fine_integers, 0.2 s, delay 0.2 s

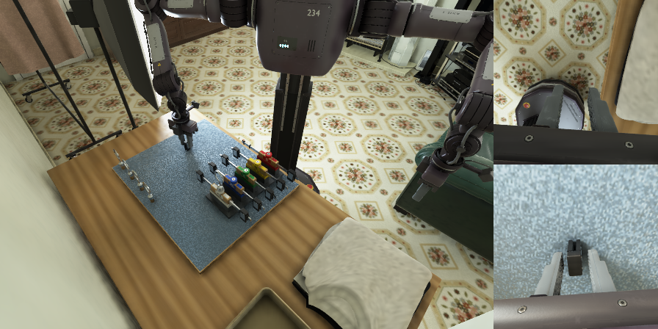R 262 -398 800, 0 0 -100, 25 97 0, 29. L 431 431 929, 0 0 -100, 85 -53 0, 29. Base. Camera 1007 43 1542, -67 -16 -73, -24 97 0
26250,-39845,80003,-3891,-31135,55,2908,43137,43068,92859,27437,15298,-41,2908,0,0,0

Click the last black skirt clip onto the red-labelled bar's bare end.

26179,-39848,80045,-3884,-31148,49,8,43099,43078,92880,27429,15295,-20,2908,-2,14,0
